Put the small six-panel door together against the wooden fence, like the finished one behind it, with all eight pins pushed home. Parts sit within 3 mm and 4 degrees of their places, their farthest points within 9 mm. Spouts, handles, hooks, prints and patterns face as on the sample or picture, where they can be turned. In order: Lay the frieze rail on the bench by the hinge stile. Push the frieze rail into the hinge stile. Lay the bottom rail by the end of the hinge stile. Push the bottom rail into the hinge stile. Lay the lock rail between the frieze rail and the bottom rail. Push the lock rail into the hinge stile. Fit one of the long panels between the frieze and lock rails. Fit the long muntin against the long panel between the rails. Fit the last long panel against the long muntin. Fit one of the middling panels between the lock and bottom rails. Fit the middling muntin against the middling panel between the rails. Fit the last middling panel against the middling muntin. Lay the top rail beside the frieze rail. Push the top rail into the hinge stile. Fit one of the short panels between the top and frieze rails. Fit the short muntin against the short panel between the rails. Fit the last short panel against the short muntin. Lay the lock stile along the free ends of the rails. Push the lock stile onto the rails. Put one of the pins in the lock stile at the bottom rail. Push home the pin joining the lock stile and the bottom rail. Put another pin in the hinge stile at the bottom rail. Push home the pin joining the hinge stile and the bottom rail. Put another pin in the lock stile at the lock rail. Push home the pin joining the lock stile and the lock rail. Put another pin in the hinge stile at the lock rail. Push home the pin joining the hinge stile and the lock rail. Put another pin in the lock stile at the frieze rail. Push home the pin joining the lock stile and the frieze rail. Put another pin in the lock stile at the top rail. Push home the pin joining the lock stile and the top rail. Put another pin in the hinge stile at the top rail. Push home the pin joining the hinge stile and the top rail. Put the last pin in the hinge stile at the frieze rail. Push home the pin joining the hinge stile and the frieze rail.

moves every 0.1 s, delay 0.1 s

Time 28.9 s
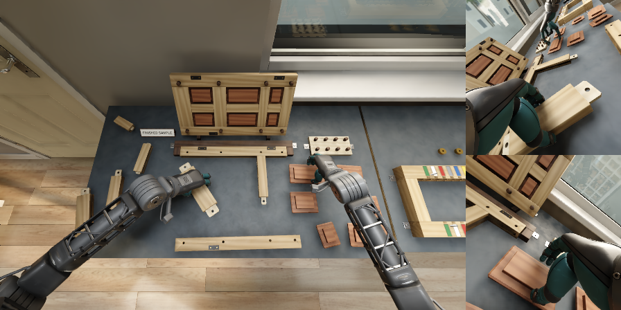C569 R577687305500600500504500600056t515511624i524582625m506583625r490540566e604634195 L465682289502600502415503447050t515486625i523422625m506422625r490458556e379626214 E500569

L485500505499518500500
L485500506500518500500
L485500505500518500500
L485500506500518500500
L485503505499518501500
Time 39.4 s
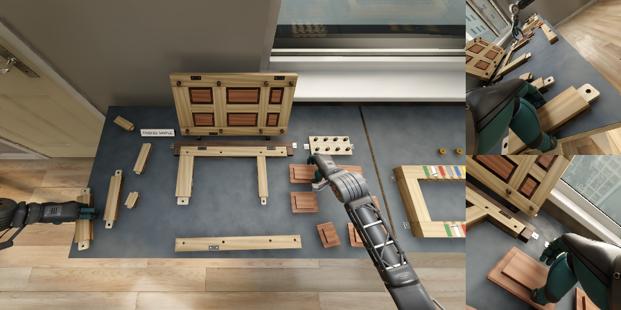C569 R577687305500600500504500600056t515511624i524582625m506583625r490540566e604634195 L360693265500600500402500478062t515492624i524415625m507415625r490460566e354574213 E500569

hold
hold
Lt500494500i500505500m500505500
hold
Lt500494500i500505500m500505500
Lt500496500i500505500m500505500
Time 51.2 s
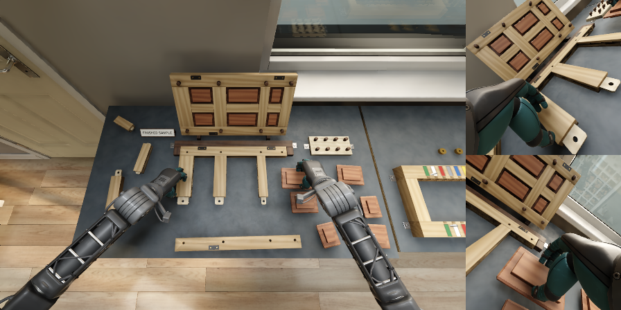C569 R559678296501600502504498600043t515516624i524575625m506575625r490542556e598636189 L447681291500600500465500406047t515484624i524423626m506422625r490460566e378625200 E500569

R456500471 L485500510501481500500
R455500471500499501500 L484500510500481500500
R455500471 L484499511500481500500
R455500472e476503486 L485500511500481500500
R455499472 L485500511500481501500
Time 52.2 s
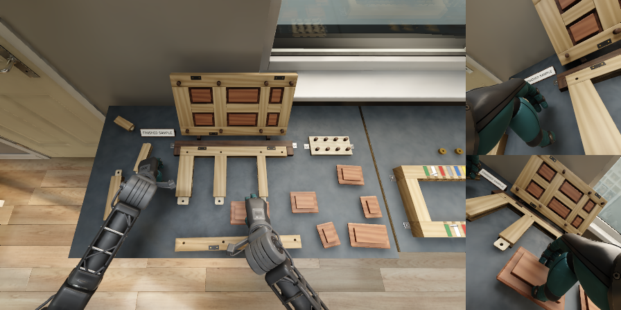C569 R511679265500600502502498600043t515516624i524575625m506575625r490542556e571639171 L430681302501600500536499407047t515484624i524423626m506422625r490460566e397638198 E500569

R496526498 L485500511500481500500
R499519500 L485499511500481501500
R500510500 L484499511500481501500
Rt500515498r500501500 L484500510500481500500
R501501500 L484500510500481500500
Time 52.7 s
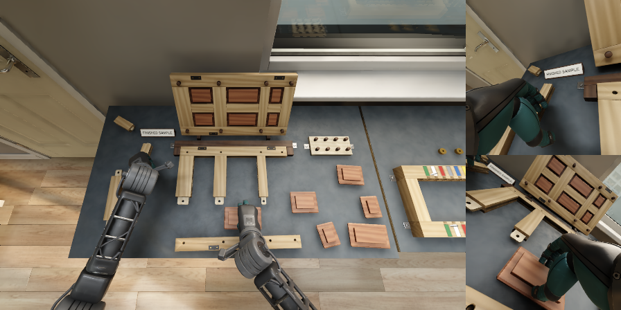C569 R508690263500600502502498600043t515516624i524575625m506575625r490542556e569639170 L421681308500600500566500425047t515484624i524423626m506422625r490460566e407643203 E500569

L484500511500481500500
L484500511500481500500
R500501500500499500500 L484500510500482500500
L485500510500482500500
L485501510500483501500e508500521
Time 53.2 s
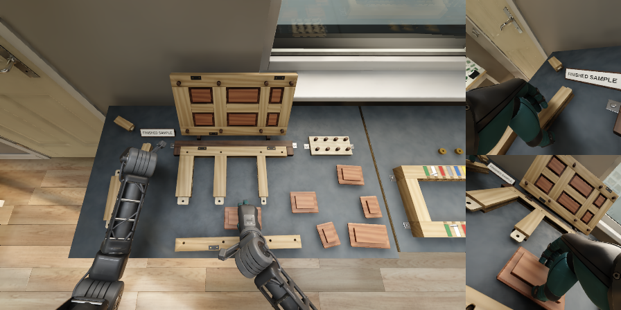C569 R508690263500600502501498600043t515516625i524575625m506575625r490543556e570639170 L412682314501600500588499452047t515484624i524423626m506422625r490460566e415646213 E500569

L486502509500484501500e506499520
L487504508500485500500e506499517
L491507506500489500500e503499513
L494508504500493500500e499498509
L496505502500496500500e497498504
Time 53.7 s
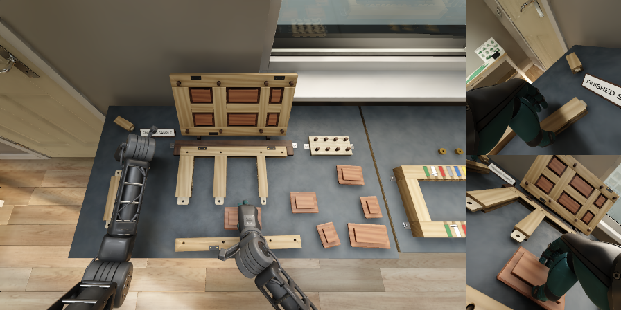C569 R508689263500600502501498600043t515516625i523575625m506575625r490543556e570639170 L406683318500600500598500478047t515484624i524423626m506422625r490460566e419645222 E500569

L499502501
hold
hold
R500501506e504504510 L503505506500500502500
R500500512e506507518 L505511511501500503500
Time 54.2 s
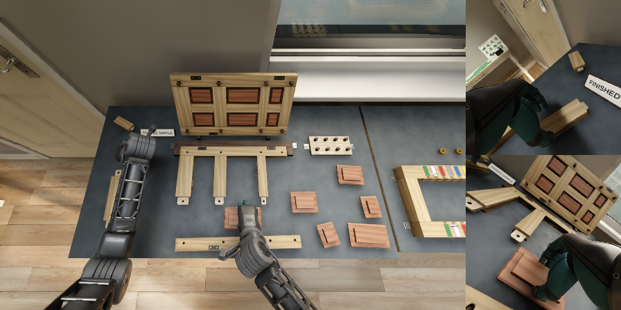C569 R508690263500600502501498600043t515516625i523575625m506575625r490543556e570639170 L405685319500600500598500482047t515484624i524423626m506422625r490460566e418645224 E500569

R500500518e507509523 L505513511
R500501519e503508521 L502512505
R499501518e498506517 L500507501
R500500519
R500500526e497507522
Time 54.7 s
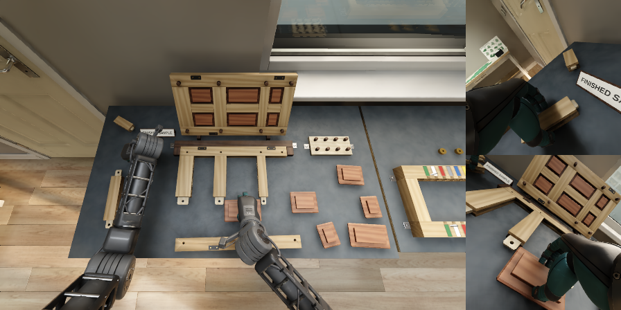C569 R508690271500600502501498600043t514516625i523574625m506575625r490543556e571643180 L406691322498600501598502482047t515484624i524423626m506422625r490460566e420645227 E500569

R500500532e503509534
R500500537e502508537
R500500538e502506539
R500500538e503503541
R500500539e499502537
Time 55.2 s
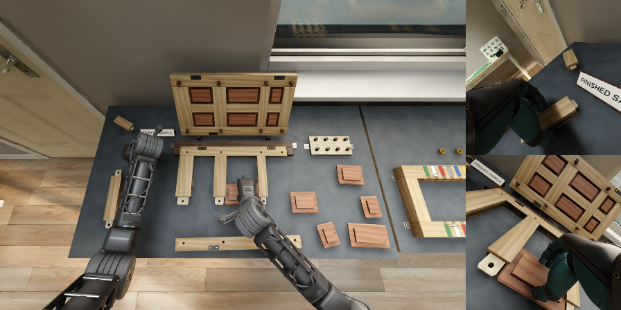C569 R508689287500600501501499600043t514516625i523574625m506575625r490543556e571647197 L406690322498600501598503482047t515484624i524423626m506422625r490460566e420645227 E500569

R500500539e497500535
R499500537e502498537
R500500534e501497533
R501500529e497497524
R500500521t503515498e498497518
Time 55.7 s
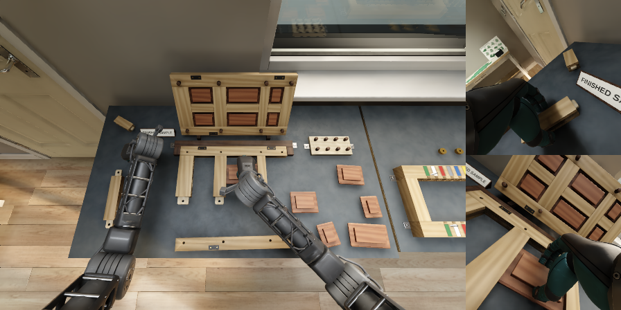C569 R508689307500600501501499600043t513516625i524574625m506575625r490543556e572647217 L406690322498600501598503482047t515484624i524423626m506422625r490460566e420645227 E500569

R500500513e502497514
R500500507e502498508 L500501500
hold
hold
hold
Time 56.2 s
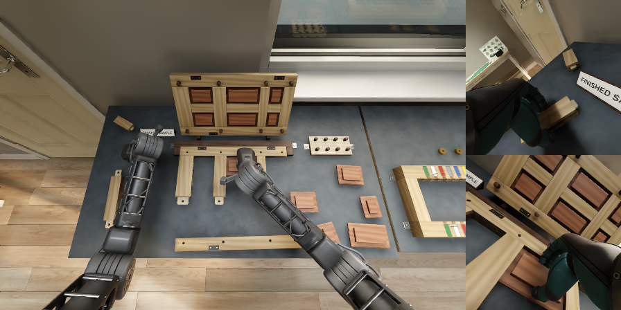C569 R508690314500600501501499600043t514516625i524574625m506574625r490543556e572646223 L406691322498600501598502482047t515484624i524423626m506422625r490460566e420645227 E500569

R500501500t502512498i499495499m500495499 Lt500494500i500506500m500505500
R500499499t501504500i500498500m500498500
R502488498500500499500t500499500i500501500m500501500 Li500506500m500505500
R506477496499500499500t500497500i500503500m500503500 L500497500t500496500i500506500m500505500
R521479489t500494500i500507500m500507500r500500501 L500487500t500496500i500506500m500505500
R538489480499501500500t500496500r500498505 L503477499500501500500i500507500m500505500
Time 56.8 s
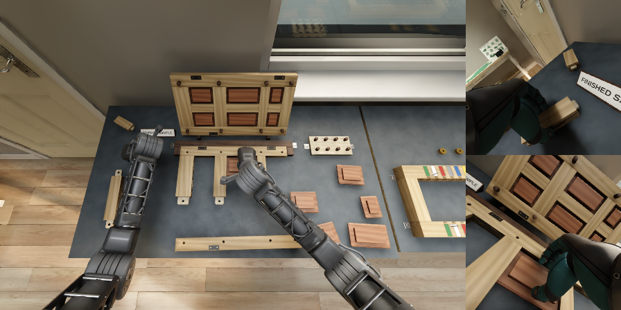C569 R509685313500600501501499600045t514515625i523575625m506576625r490543556e573645223 L406690322498600501598502482034t515478624i524430626m506428625r490460566e420645227 E500569

R548497473i500504500r500499505 L514475492499506500500t500502500i500500499m500505500
R549500472r500499505 L527478485499511500500i500498500m500505500
R549501472t501500500r500499505e546484469 L538487479500515500500m500505500
R549501472499501500500r500499504e547479469 L545496476500517500500m500505500
R550501472r500499503 L549500475500518500500m500505500
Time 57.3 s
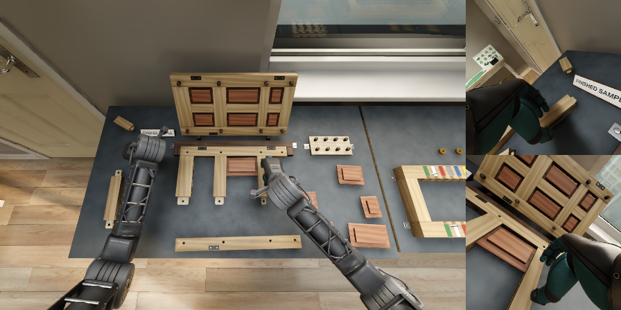C569 R532681300500600501502499600055t514511625i523581625m506581625r490541563e593641208 L416679317498600501595502468029t515478624i524432626m506436625r490460566e420646220 E500569

R550501473500501500500 L548500475500519500500m500505500e498501475
R550501473500501500500 L548501475500519500500m500505500e496500478
R550501473 L547501475500519500500m500505500
R550501473500501500500 L548501475499519500500m500505500
R550501473 L548500475499518500500m500505500
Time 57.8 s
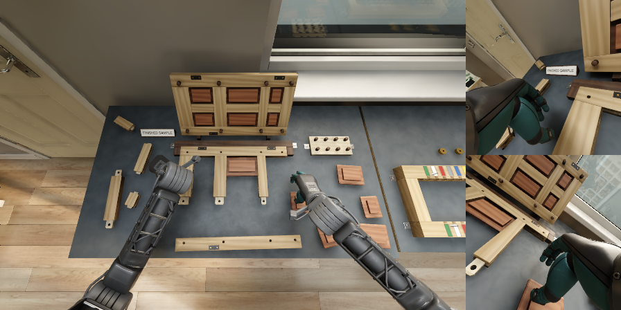C569 R559682285500600500503500600055t515511625i523582625m506581625r490540566e617622191 L442679303498600502578503437026t515479624i524432626m506444625r490460566e419647207 E500569

R548500473499501500500 L546500477500518500500t500494499i499504499m500501499
R545500474e518453476 L544500478500517499500t500496500i500504500m500502500e499499491
R544501474500501500500e503464464 L544501477500517499500t500494500i500506500e499499494
R547501473e491473454 L545501476500518500500t500495500i500505500
R547501473e471494443 L544501476500518500500t500495500i500506500
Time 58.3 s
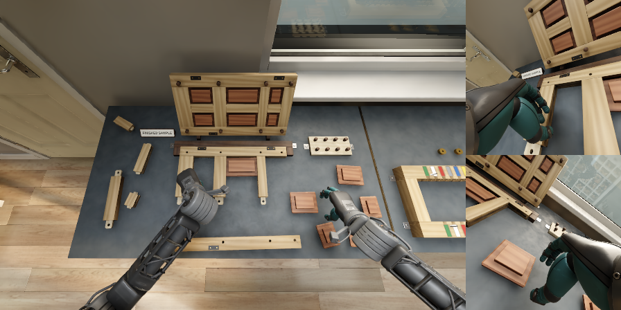C569 R583681270499600500504500600055t515511625i523582625m506581625r490540566e629596176 L467679290499600503553503415017t515474624i524436626m506449625r490460566e419647201 E500569

R544501476500501499500e453514439 L541500479500516500500t500495500i500506500
R540501477e447520448 L538500479499515500500t500495500i500506500
R543501476e451517460 L542500478499517500500t500495500i500506500
R547501475500501500500e460512472 L547501477500519500500t500495500i500506500
R545502476e472507482 L548502476500519500500t500495500
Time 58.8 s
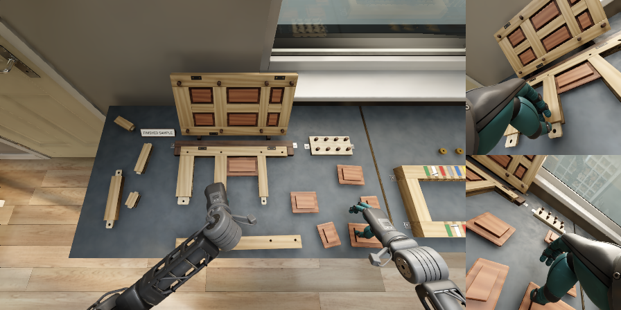C569 R608681257500600500506500600055t515511625i523582625m506581625r490540566e608599149 L490679278499600502524503403004t515466624i524445626m506449625r490460566e422647200 E500569

R537504479e482506491 L541507479500516499500t500495500
R525509486e486510496 L526520487500510499500t500496500
R513511493e490511500 L512528494500505500500t500496500
R504507498e495507501 L503525498t500497499i499502499m500502499
L501517500t501492497i499504498m500504498r500500498
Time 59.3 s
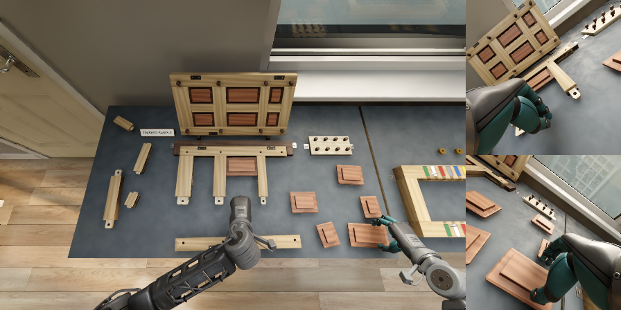C569 R625685247500600500507500600055t515511625i523582625m506581625r490540566e597603144 L507687269499600503500503400000t515460624i524449626m506449626r490460566e426648201 E500569

L501508500t501490496i498505497m499505497r500500497
L500502500t500497499i500502499m500502499r500500497
R500500500 Lr500500497
Lr500500497
L500495500t500499500i499500500m500500499
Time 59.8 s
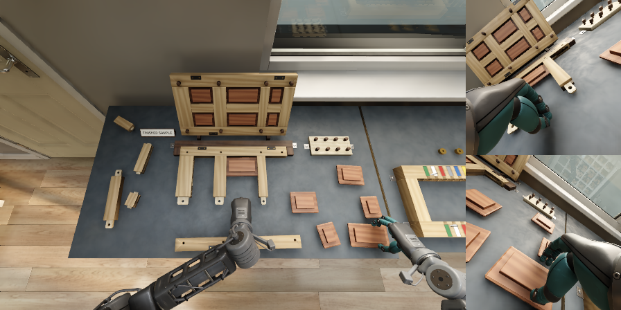C569 R625685247500600500506500600055t515511625i523582625m506581625r490540566e597604144 L507691269500600503500503400000t515459624i524450625m506450625r490460562e426648201 E500569

L499485500498500500500t500507501i501491502m500491501r500500501
L492477504498497499500t500519501i501480502m501478502r500500504
L478479511499492499500t500524501i502472501m500476501r500500505
L464487517499487500500t500518500i499482499m499482500
L456494521499483501500t500509499i498491498m499491499
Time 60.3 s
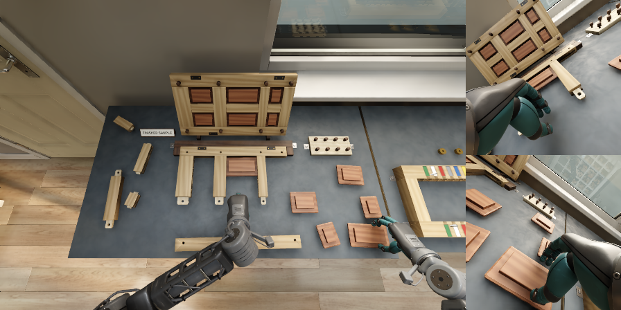C569 R625685247500600500506500600055t515511625i523582625m506581625r490540566e597604144 L503683271501600501505501400029t515475625i525431627m507431626r490460564e425647200 E500569

L453498522499481500500e489498499
L453500523500482500500e488498500
L452500523501482501500e490498501
L452500523500481500500e493499501
L452500523500481500500e494499503
